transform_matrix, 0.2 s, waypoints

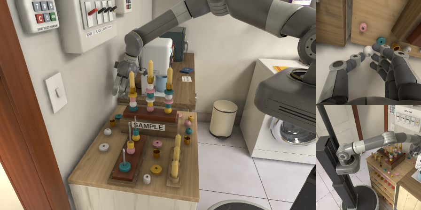R 776 250 121, 17 26 -95, -80 60 2, 16, tips 0 -21 175, 30 18 178, 0 18 178, -30 16 176. Base. Camera -44 728 564, 65 -59 -48, -66 -75 2
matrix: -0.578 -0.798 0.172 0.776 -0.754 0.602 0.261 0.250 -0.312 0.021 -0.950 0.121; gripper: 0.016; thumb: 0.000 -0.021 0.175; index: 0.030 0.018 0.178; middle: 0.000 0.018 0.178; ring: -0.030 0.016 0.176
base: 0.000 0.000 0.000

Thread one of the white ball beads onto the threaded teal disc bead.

matrix: -0.692 -0.691 0.211 0.748 -0.641 0.722 0.261 0.270 -0.333 0.045 -0.942 0.166; gripper: 0.001; thumb: 0.000 -0.014 0.173; index: 0.030 0.012 0.176; middle: 0.000 0.014 0.176
